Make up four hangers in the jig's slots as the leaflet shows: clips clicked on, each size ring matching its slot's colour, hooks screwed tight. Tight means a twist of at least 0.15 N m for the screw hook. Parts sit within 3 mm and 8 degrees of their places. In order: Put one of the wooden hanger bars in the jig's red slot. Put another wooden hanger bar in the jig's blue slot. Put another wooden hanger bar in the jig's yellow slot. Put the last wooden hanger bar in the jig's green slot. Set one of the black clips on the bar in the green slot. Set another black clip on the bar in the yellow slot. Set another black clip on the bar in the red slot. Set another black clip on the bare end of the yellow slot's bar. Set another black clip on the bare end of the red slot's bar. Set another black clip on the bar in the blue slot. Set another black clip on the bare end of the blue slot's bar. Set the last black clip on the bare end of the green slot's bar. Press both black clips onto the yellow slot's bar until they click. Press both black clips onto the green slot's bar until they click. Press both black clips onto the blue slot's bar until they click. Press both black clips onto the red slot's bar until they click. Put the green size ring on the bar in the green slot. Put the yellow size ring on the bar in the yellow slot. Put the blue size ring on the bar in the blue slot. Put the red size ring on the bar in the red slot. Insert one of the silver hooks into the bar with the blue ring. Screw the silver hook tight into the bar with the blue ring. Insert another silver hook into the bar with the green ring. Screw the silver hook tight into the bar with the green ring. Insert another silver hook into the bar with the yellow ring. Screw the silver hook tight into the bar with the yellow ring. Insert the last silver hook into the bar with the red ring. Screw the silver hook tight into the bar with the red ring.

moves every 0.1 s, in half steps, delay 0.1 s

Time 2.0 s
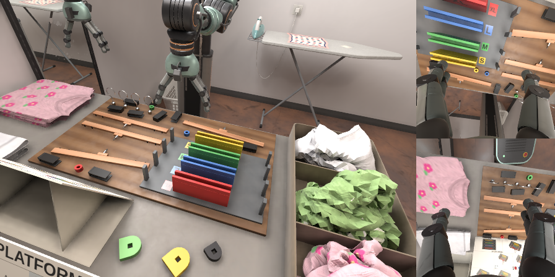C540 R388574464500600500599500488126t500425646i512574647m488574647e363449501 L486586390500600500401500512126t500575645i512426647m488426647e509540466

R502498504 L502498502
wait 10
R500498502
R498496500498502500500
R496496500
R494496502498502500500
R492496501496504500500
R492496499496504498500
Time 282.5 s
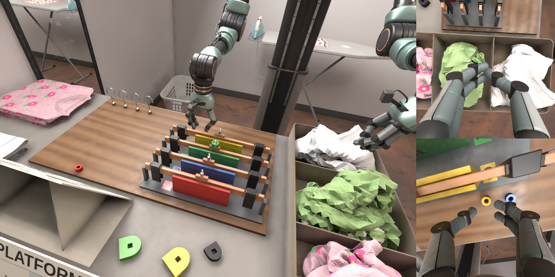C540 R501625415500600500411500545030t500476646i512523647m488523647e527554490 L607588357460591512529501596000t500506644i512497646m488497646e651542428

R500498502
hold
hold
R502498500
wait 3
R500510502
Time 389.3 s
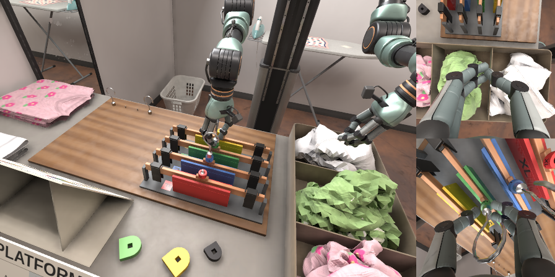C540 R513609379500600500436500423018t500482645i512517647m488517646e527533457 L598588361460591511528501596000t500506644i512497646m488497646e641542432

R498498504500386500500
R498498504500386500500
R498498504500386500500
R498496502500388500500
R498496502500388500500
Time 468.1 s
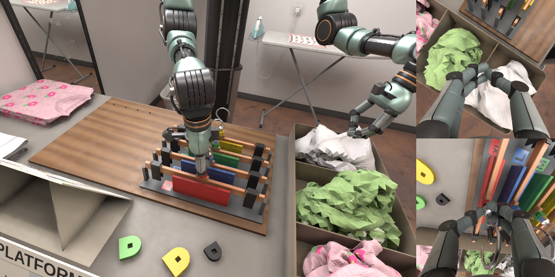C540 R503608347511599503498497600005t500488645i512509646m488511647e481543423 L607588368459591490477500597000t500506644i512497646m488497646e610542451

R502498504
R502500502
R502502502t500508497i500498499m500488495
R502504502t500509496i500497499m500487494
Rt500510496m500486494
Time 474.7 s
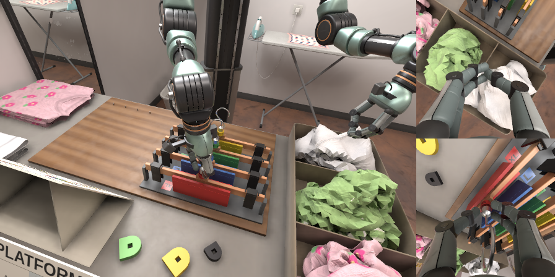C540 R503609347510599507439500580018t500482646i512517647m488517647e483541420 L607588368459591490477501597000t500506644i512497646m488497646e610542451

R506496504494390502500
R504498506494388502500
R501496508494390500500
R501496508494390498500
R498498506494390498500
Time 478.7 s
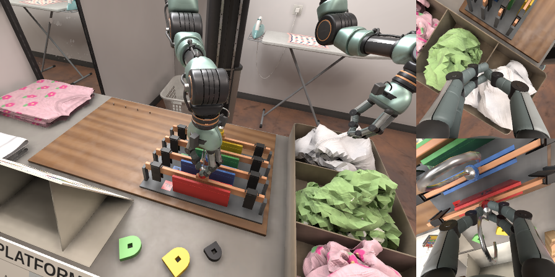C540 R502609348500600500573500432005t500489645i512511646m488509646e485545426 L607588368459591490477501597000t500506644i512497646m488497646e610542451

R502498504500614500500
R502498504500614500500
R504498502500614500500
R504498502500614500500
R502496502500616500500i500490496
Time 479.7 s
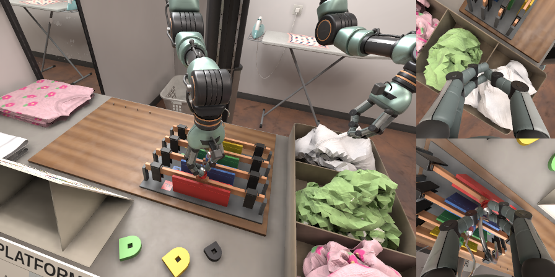C540 R504609348500600501403500475005t500489645i512512646m488509646e486544425 L607588368459591490477501597000t500506644i512497646m488497646e610542451

R498496500498614500500
R498498500500614500500t500509496i500492497m500493497
R498498500500612500500t500504499i500497499m500497499
R498496500500610500500t500499500i500501500m500501500
R498498500500578500500t500498500i500502500m500502500
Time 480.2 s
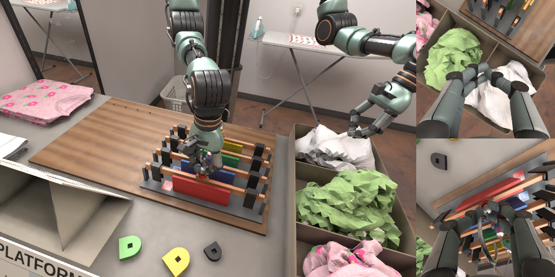C540 R504609347500600500431500572005t500488645i512512646m488510646e486544425 L607588368459591490477501597000t500506644i512497646m488497646e610542451

R498498502500536500500t500497500i500503500m500503500
Rt500497500i500504500m500503500
Rt500496500i500505500m500506500
R498498502m500505500
R498498502500494500500i500501500m500503500
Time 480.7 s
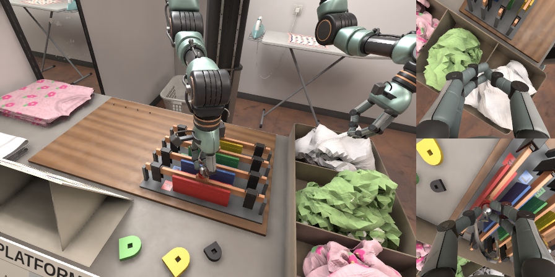C540 R503609347500600500460500592016t500483646i512517646m488516647e485544425 L607588368459591490477501597000t500506644i512497646m488497646e610542451

R498496502500458500500t500499500
R498496504498414500500t500499500
R500496504498394500500
R500498506500392500500
R500498504500390500500
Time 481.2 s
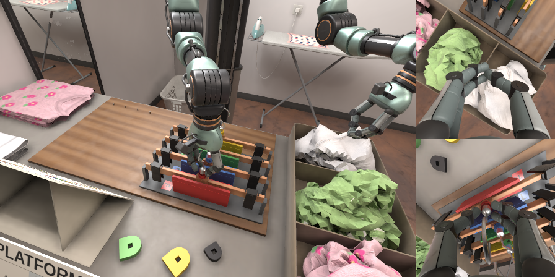C540 R503609347500600500419500558019t500482646i512517646m488517647e485544425 L607588368459591490477501597000t500506644i512497646m488497646e610542451

R500498504500388500500
R498498504500388500500
R498498504500388500500
R498498504500390500500
R498498504500390500500
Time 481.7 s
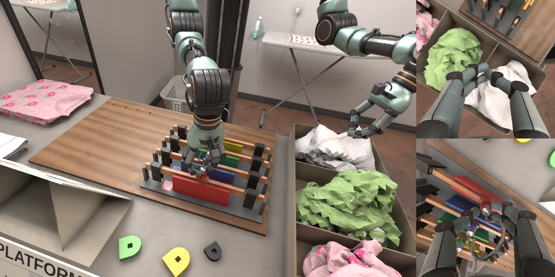C540 R503609348500600500409500459019t500481646i512517646m488517647e485545426 L607588368459591490477501597000t500506644i512497646m488497646e610542451

R498498504500388500500
R498498504500388500500
R496498502500390500500
R496498502500388500500
R498498502500388500500
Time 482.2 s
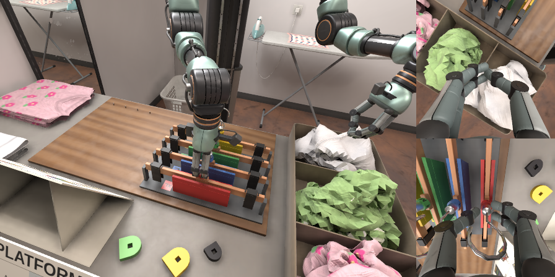C540 R503609348500600500489500401019t500481646i512517646m488517647e485545426 L607588368459591490477501597000t500506644i512497646m488497646e610542451

R498498502500388500500
R498498500500390500500
R498498500500390500500
R498496502500390500500
R498498502500390500500
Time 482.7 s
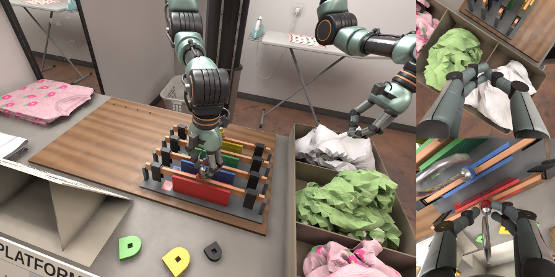C540 R503609348500600500582500442019t500481646i512517646m488517647e485545426 L607588368459591490477501597000t500506644i512497646m488497646e610542451

R498498500500390500500
R500498500500390500500
R500498502500390500500
R500498502500386500500t500504500i500498500m500496500
R500496500500390500500t500505500i500496500m500495500
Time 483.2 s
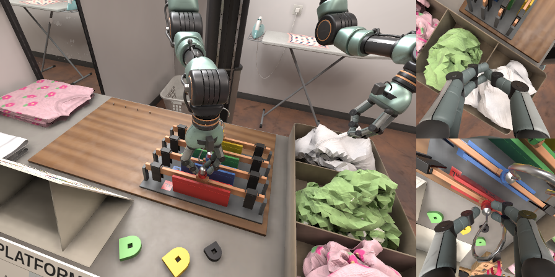C540 R502609347500600500591500541019t500481646i512517646m488517647e485544425 L607588368459591490477501597000t500506644i512497646m488497646e610542451

R500496500500390500500t500505500m500494500
R502498500500390500500t500505500i500496500m500494500
R502498500498392500500t500505500i500496501m500499500
R500498502498432500500t500500499i500496501
R498498504500482500500t500506497i500495498m500495498
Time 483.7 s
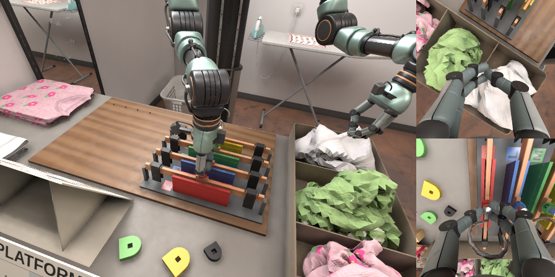C540 R503609347500600500510500599008t500487646i512514647m488511647e485544425 L607588368459591490477501597000t500506644i512497646m488497646e610542451

R498498502500538500500t500512494i500490495m500489496
R498498502500586500500t500519491i500487493m500485494
R496496502500608500500
R496496504500612500500
R498496504498612500500m500486494
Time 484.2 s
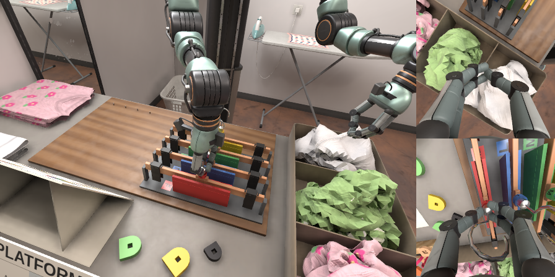C540 R503609347500600500552500585004t500489645i512511646m488510646e485544425 L607588368459591490477500597000t500506644i512497646m488497646e610542451

R498498504498612500500
R498498506500614500500
R498498506500612500500
R498498504500614500500
R500498506500614500500
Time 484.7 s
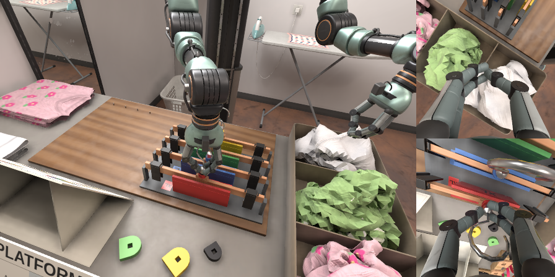C540 R502609348500600500600500496004t500489645i512511646m488510646e485545426 L607588368459591490477501597000t500506644i512497646m488497646e610542451

R500498506500614500500
R502498506500612500500
R502498504500612500500
R502498504500614500500
R502496502498614500500
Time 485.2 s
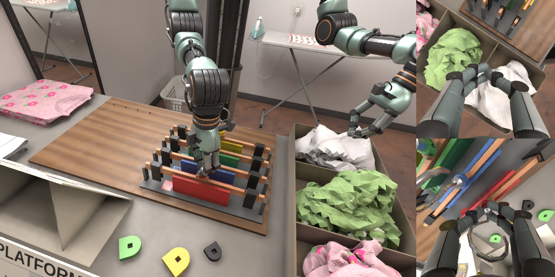C540 R503609348499600500545500411004t500489645i512511646m488510646e485545426 L607588368459591490477501597000t500506644i512497646m488497646e610542451

R502496502498614500500
R502498502500614498500
R502498502500614498500
R502496502500614500500
R502496502500612500500
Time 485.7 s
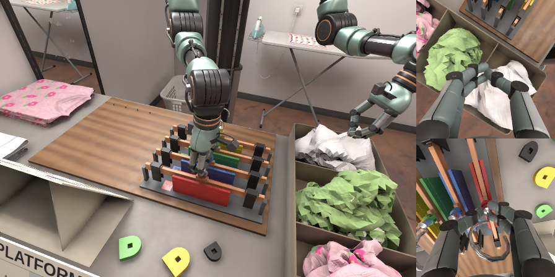C540 R503609348500600500443500418004t500489645i512511646m488510646e485545426 L607588368459591490477501597000t500506644i512497646m488497646e610542451

R502498500498612500500
R500498500498614500500
R500496500500612500500
R498496500500614500500
R498498498500614500500t500515493i500489495m500487494
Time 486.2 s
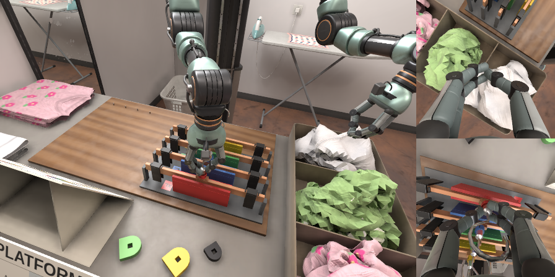C540 R504609348500600500400500509004t500489645i512511646m488510646e486544425 L607588368459591490477501597000t500506644i512497646m488497646e610542451

R498498498498612500500t500507497i500495498m500494498
R498496500498614500500t500499500i500501500m500501500
R498496502500584500500t500498500i500502500m500502500
R498498502500538500500t500497500i500503500m500503500
Rt500497500i500504500m500503500
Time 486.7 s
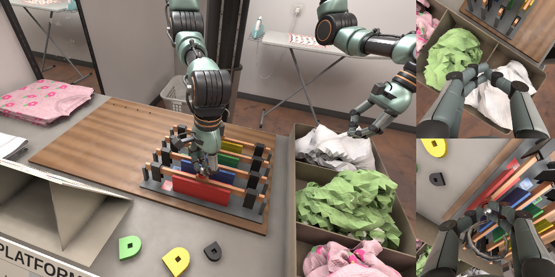C540 R503609347500600500452500588008t500487645i512513646m488512647e486544425 L607588368459591490477501597000t500506644i512497646m488497646e610542451

Rt500496500i500505500m500505500
Ri500503500
hold
R500498504500466500500t500499500
R500496506500420498500t500499500
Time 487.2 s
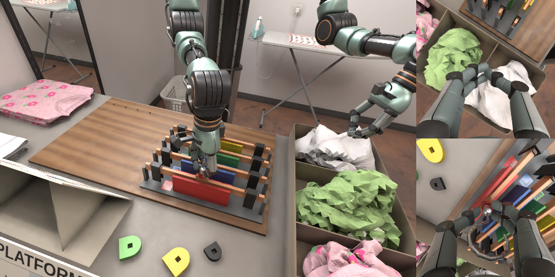C540 R503609347499600500456500590018t500483645i512517646m488517647e486544425 L607588368459591490477501597000t500506644i512497646m488497646e610542451

R500496506500396498500
R498498504500390500500
R500498504500388500500
R500496504500388500500
R500496504500386500500
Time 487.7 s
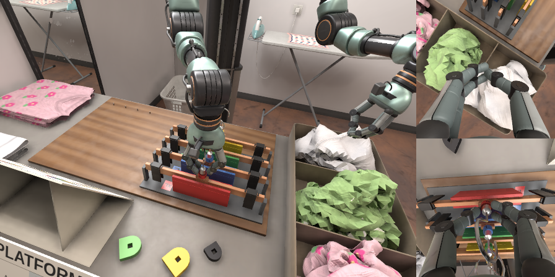C540 R503609348500600500402500519019t500482645i512517646m488518647e486544425 L607588368459591490477501597000t500506644i512497646m488497646e610542451

R498498504500386500500
R498498504500386500500
R496498504500386500500
R498498504500386500500
R498498504500386500500
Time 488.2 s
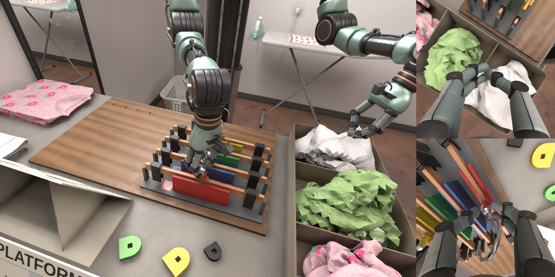C540 R503609348500600500436500423019t500482645i512517646m488518647e486545426 L607588368459591490477501597000t500506644i512497646m488497646e610542451

R498498504500388500500
R496498502500390500500
R496498502500386500500
R498498500500386500500
R498498500500386500500
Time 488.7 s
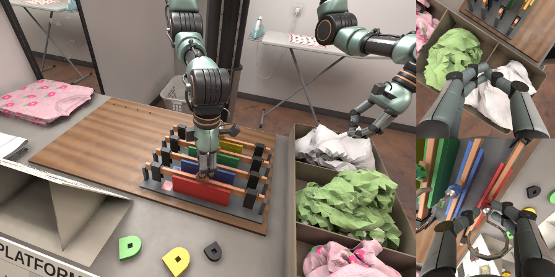C540 R503609348500600500536500407019t500482645i512517646m488518647e485545426 L607588368459591490477501597000t500506644i512497646m488497646e610542451

R498498500500388500500
R498498502500388500500
R498498502500386500500
R498498500500388500500
R500498500500386500500
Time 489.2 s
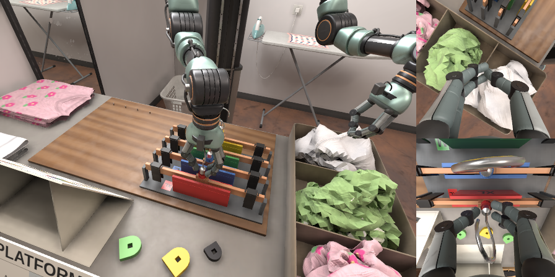C540 R503609348500600500599500486019t500482645i512517646m488518647e485545426 L607588368459591490477501597000t500506644i512497646m488497646e610542451

R500498500500386500500m500499500
R500498502500388500500t500505500i500496501m500494500
R500496502500388500500
R500496500500386500500i500496500m500494500
R502498500500386500500t500505500i500494500m500494500
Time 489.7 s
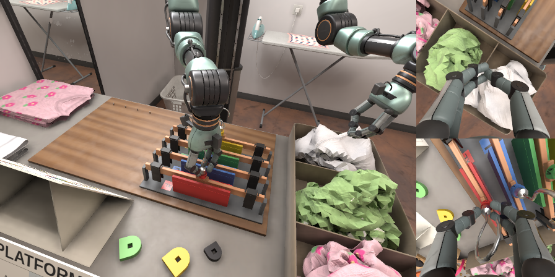C540 R503609347500600500560500580013t500485645i512515647m488514647e485544425 L607588368459591490477501597000t500506644i512497646m488497646e610542451

R502498500498410500500t500505500i500494500m500499500
R500498502498456500500t500501500i500499500m500499500
R498498504500508500500t500506497i500494497m500495498
R498498504500564500500t500513493i500489494m500489495
R496498502500600500500t500518491i500486493m500486493
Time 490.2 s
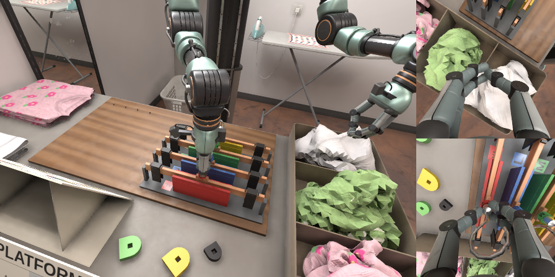C540 R503609347500600500514500599006t500488646i512512647m488510647e485544425 L607588368459591490477501597000t500506644i512497646m488497646e610542451

R496496502500612500500
R496496502500612500500m500486494
R498496504500616500500i500487495
R498498506500612500500
R498498506500612500500
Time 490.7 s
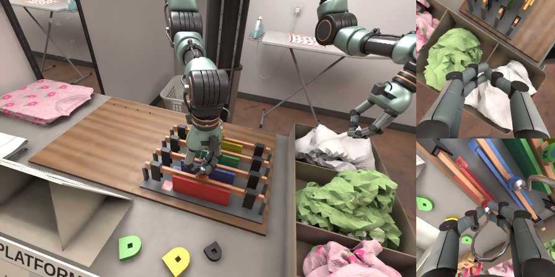C540 R502609347500600500593500537004t500489645i512511646m488509646e485545426 L607588368459591490477501597000t500506644i512497646m488497646e610542451

R498498506500612500500
R500498504500612500500
R500498504500614500500
R500498506500614500500
R502498506500614500500
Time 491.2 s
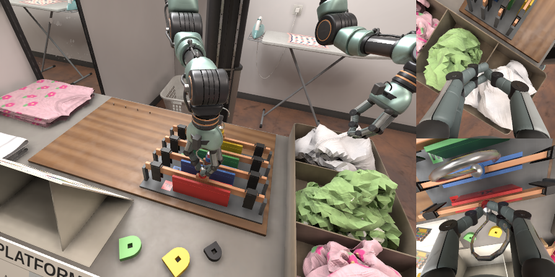C540 R502609348500600500578500438004t500489645i512511646m488509646e485545426 L607588368459591490477501597000t500506644i512497646m488497646e610542451

R502498504500614500500
R502498504500614500500
R502498504500616500500
R504498502500612500500
R504498502500614500500
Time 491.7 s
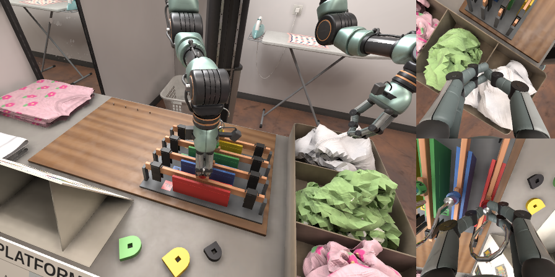C540 R503609348500600500493500400004t500489645i512510646m488509646e485545426 L607588368459591490477501597000t500506644i512497646m488497646e610542451

R504496502500612500500
R502498502500612500500
R502498500500614500500
R502498500500614498500
R502496500498614498500
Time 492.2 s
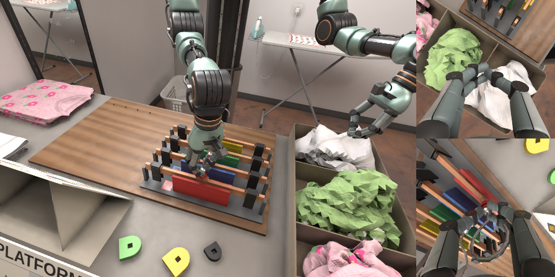C540 R503609348500600500409500458004t500489645i512510646m488509646e486544426 L607588368459591490477501597000t500506644i512497646m488497646e610542451

R500496500500614500500
R500496500500614500500
R498496500500614500500t500511495i500492497m500492497
R498498500500612500500t500503499i500498499m500498499
R498498500500602500500t500499500i500501500m500501500
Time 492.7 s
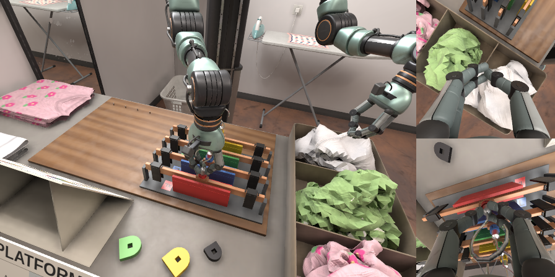C540 R504609347500600500420500560004t500489645i512511646m488509646e486544425 L607588368459591490477501597000t500506644i512497646m488497646e610542451

R498496500500560500500t500498500i500502500m500502500
R498498502500522500500t500497500i500503500m500503500
Rt500495500i500505500m500505500
Ri500505500m500506500
hold
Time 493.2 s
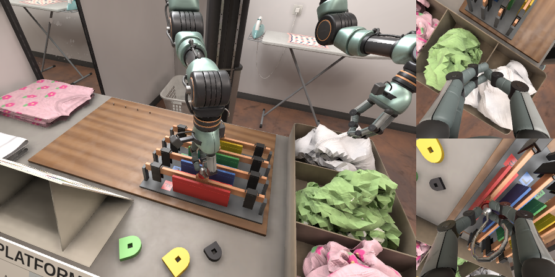C540 R503609347500600500457500590012t500485645i512514647m488513647e486544425 L607588368459591490477501597000t500506644i512497646m488497646e610542451

R498496502498486500500m500502500
R498496504498444500500
R498496506500408502500
R500496506500394502500
R500498504500392500500
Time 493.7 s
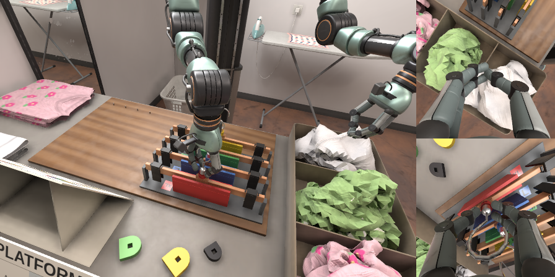C540 R503609347500600500426500568019t500482645i512518647m488517647e486544425 L607588368459591490477501597000t500506644i512497646m488497646e610542451

R500498504500388500500
R498498504500390500500
R498498504500390500500
R498498504502390500500
R498498504500392500500
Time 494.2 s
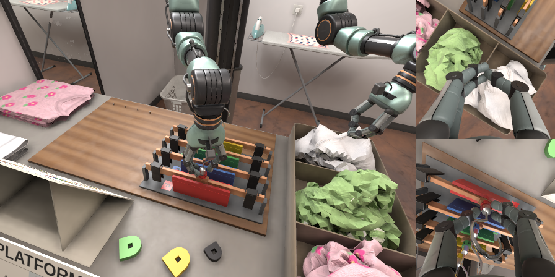C540 R503609348500600499404500471019t500482645i512518647m488517647e486545426 L607588368459591490477501597000t500506644i512497646m488497646e610542451

R498498504500388500500
R498498504500390500500
R498498502500392500500
R496498502500390500500
R496498502500392502500
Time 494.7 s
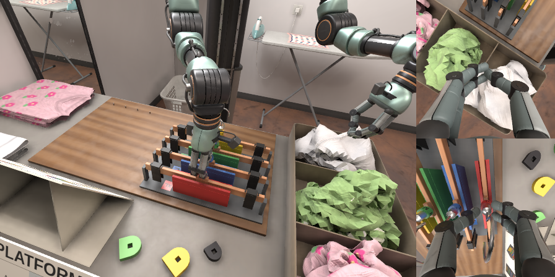C540 R503609348500600500475500403019t500482645i512518647m488517647e485545426 L607588368459591490477501597000t500506644i512497646m488497646e610542451

R498498502500390502500
R500498502500392500500
R498496500500392500500
R498498500500390500500
R498498500500392500500
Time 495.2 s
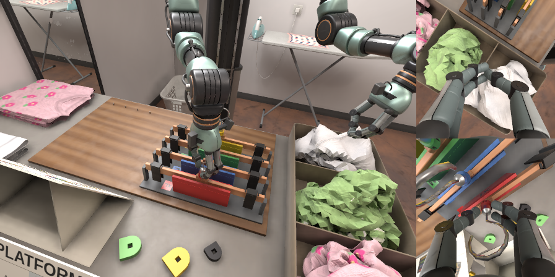C540 R503609348500600499571500429019t500482645i512518647m488517647e485545426 L607588368459591490477501597000t500506644i512497646m488497646e610542451

R498496502500392500500
R498492502500390502500
R498488504500392502500
R500482504500390500500
R498476504500400500500
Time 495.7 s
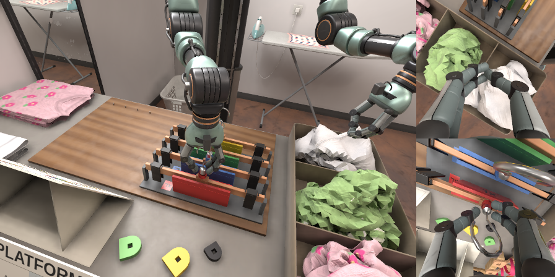C540 R502608348500600499597501524019t500482645i512518647m488517647e485545426 L607588368459591490477501597000t500506644i512497646m488497646e610542451

R496466506500432500500
R496454506500462500500
R496452506500490500500
R498458504500518500500
R502478504502562500500
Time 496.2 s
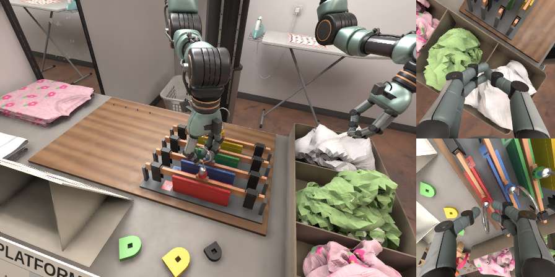C540 R502598349500600499570501571019t500482645i512518647m488517647e484546427 L607588368459591490477501597000t500506644i512497646m488497646e610542451

R504492504502594500500
R504498504500606500500
R504498504500612500500
R506498504500608500500
R506498502500610500500
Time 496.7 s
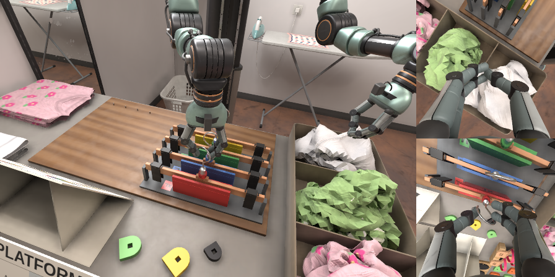C540 R503596349500600500599500487019t500481645i512518647m488518647e485545427 L607588368459591490477501597000t500506644i512497646m488497646e610542451

R504498500498612500500
R504498498498610500500
R504498498500610498500
R502498498500608498500
R500498498500610500500
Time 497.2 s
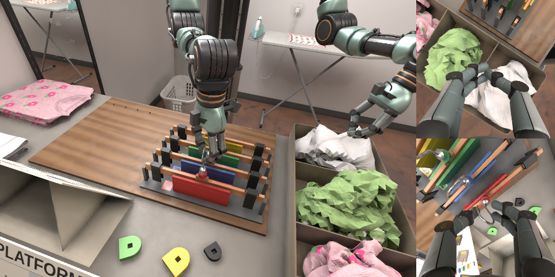C540 R504596348500600500548500412020t500481646i512518647m488518647e486545426 L607588368459591490477501597000t500506644i512497646m488497646e610542451

R500498498500610500500
R500498496498608500500
R498498496498610500500m500500499
R496498498500612500500
R496498498500600500500
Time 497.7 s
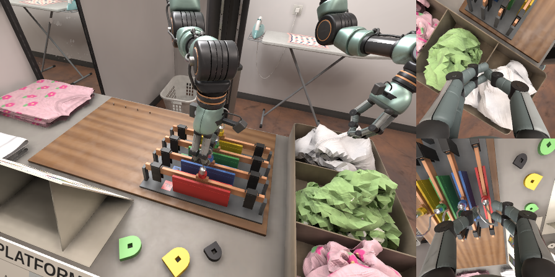C540 R504596347500600500449499414020t500481645i512518647m488518647e486544425 L607588368459591490477501597000t500506644i512497646m488497646e610542451

R496498500498574500500m500499500
R496498502498548500500
R498498502500522500500
hold
Rm500496499
